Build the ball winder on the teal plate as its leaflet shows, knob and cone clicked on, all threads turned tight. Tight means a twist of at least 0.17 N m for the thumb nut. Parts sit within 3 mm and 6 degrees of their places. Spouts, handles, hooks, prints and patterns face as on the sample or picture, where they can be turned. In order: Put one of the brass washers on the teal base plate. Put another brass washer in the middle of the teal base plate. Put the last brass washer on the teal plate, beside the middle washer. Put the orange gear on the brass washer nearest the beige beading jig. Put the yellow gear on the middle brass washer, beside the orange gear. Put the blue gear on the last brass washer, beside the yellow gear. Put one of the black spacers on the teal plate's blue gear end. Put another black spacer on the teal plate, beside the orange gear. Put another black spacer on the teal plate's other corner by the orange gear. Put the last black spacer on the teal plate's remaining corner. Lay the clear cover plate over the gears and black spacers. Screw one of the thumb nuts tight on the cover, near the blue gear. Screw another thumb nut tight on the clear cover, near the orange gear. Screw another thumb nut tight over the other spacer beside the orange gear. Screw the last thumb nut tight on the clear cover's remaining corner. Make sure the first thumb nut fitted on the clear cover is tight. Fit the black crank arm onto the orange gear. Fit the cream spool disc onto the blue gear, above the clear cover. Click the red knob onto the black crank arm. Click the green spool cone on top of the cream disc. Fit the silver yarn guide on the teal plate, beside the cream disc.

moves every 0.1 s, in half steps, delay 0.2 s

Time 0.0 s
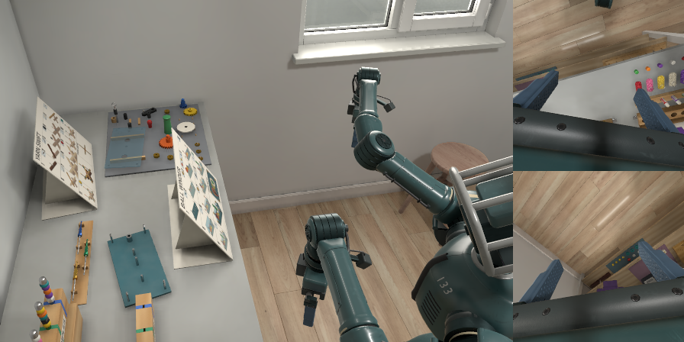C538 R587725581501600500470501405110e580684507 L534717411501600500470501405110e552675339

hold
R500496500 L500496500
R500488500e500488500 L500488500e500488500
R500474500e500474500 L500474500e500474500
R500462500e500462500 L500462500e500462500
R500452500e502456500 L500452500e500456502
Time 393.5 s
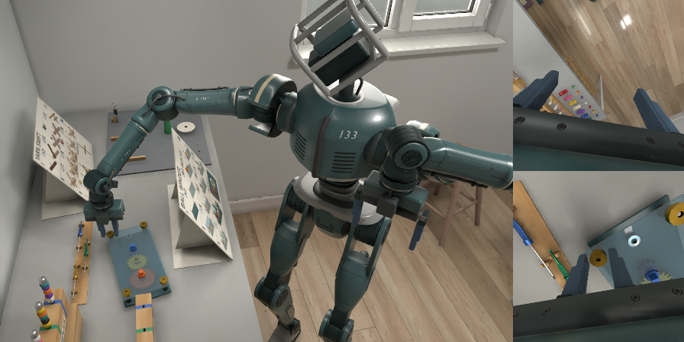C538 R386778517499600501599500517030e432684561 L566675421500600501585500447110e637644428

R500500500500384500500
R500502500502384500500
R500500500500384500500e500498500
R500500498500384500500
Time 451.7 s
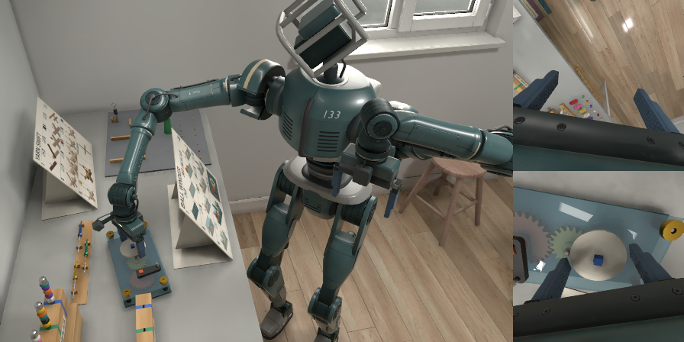C538 R406780504500600501428499570086e425689566 L559675444500600501585500447110e630644451

R500446500
R500448500
R500466500
R500486500
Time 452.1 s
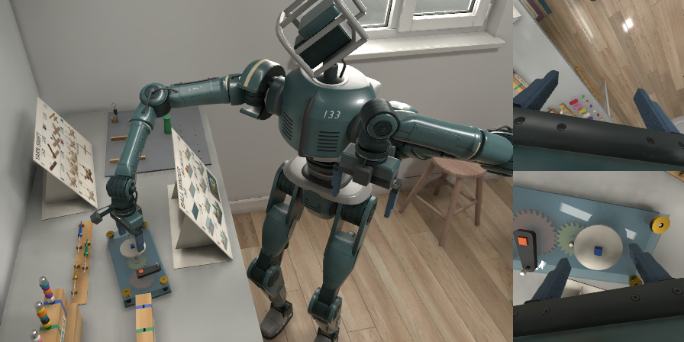C538 R406771504500600500428500570086e425686569 L559675444500600501585500447110e630644451

R500498500
hold
hold
B496496500
B489489500
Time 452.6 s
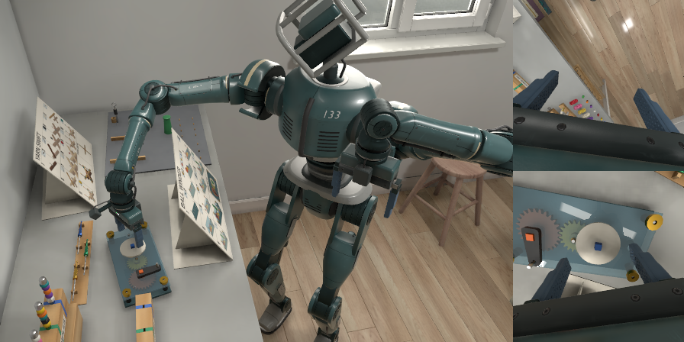C538 R406768504500600500428500570086e425684570 L559675444500600501585500447110e630644451

B480480501
B473474501
B469470501
B469470501
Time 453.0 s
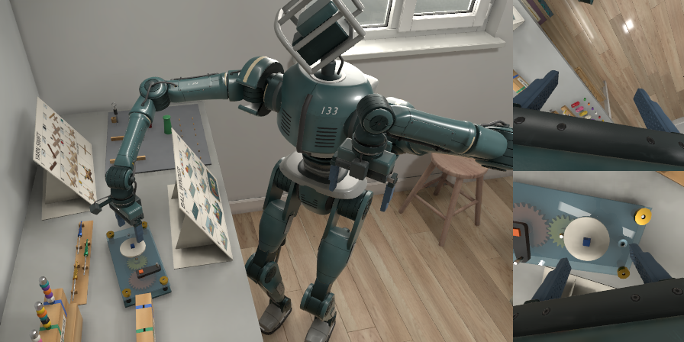C538 R405768511500600501428499570086e423684576 L558676451500600501585500447110e629644456

B473473501
B479479501
B488488501
hold
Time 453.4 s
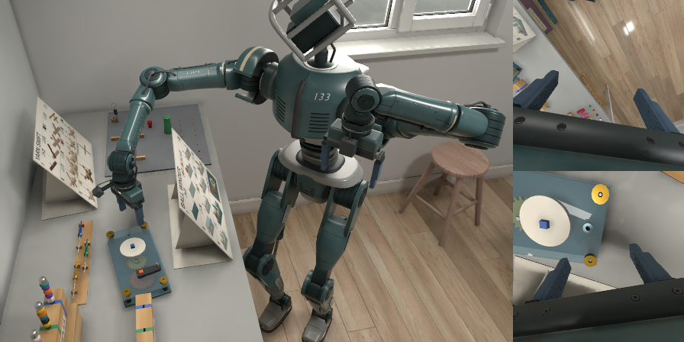C538 R402768528500600500428500570086e420684592 L555675468500600500585500447110e626644474

hold
hold
hold
hold
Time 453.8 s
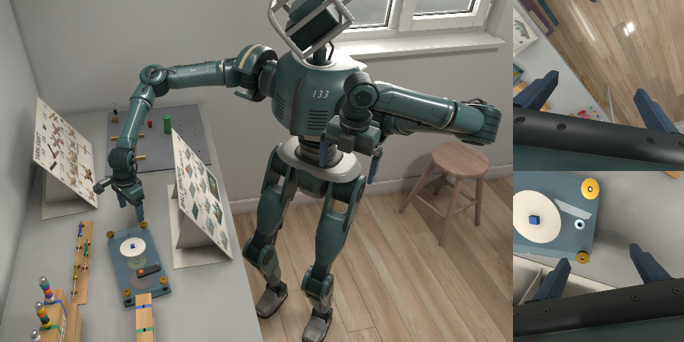C538 R402768530500600500428500569086e420684597 L555676470500600501585500448110e626644478

hold
hold
R498500529500500500460
R494500559500500500460
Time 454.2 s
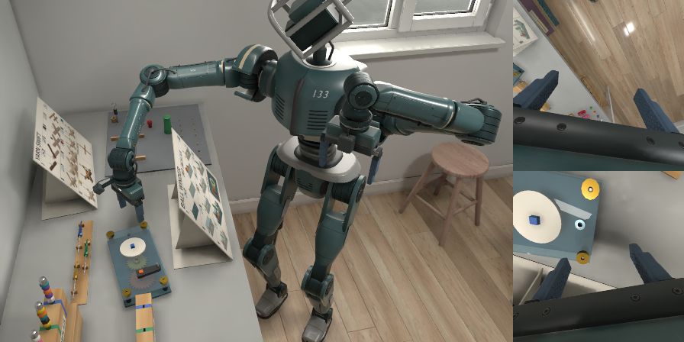C538 R402768530500600500428500569086e420684596 L555675470500600501585500448110e626644478

R490502588500500500460
R490502598
R489502607
R489502609
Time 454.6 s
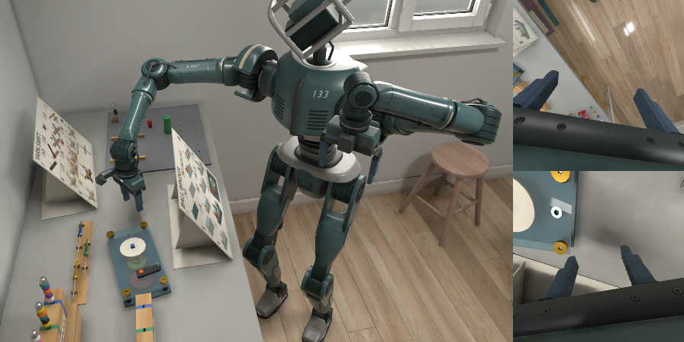C538 R401768544500600500428499569058e419683606 L554675471500600501585500448110e626644478

R490504611
R489502609
R489502607
R489502607
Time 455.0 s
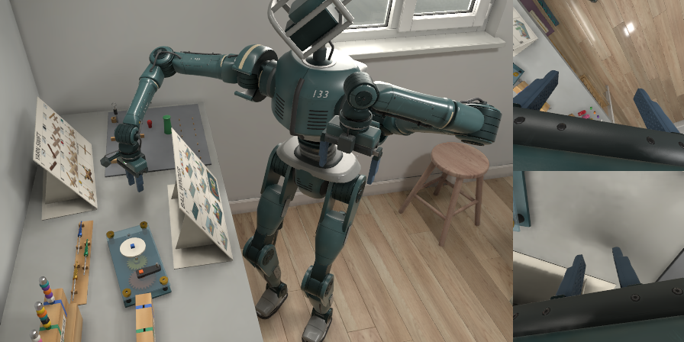C538 R399769566500600500428500569040e423682626 L554675471500600501585500448110e626644478

R489502609
R489502609
R487502607
R489502609e545492558
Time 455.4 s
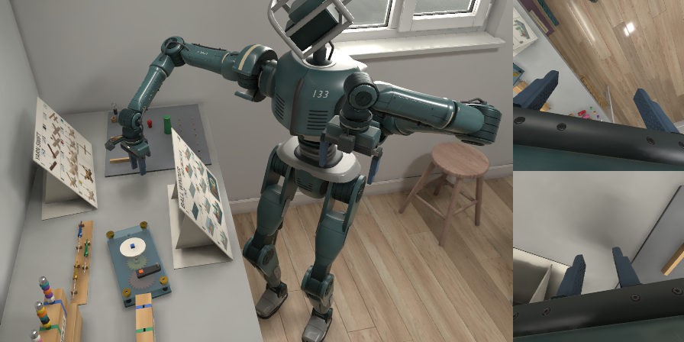C538 R397769589500600500428500569040e430680643 L555675471500600501585500448110e626644478

R489502609e546496556
R489502609e546496550
R487500607e541496545
R489500607e540496537
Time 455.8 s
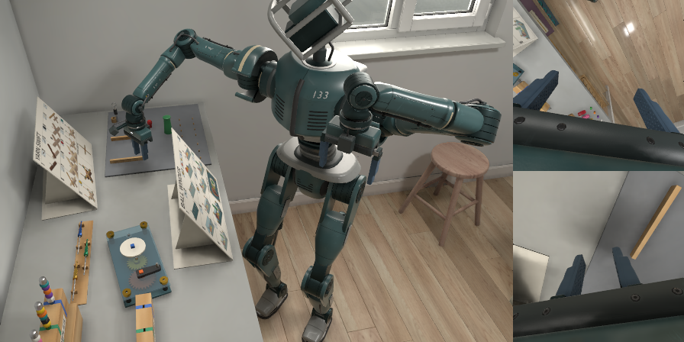C538 R395769612500600500428500569040e440678656 L555675471500600501585500448110e625644478

R489502609502500500500e537496531
R489502609e532498526
R487502609e529500522
R487502609e525504519
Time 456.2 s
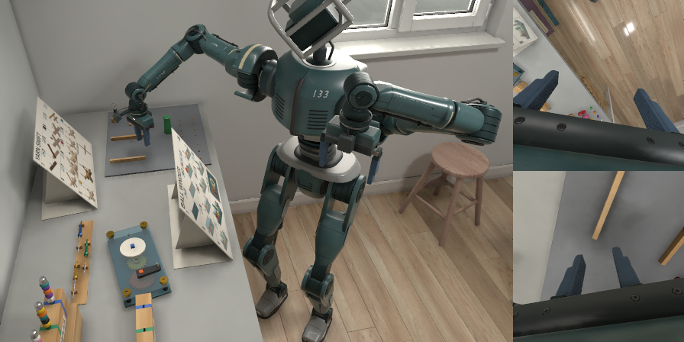C538 R393769635500600501428499569040e449677664 L555675471500600501585500448110e626644478

R489502607e520504515
R489502607e514506510
R489502609e509512507 Le500502498
R489504607e502516502
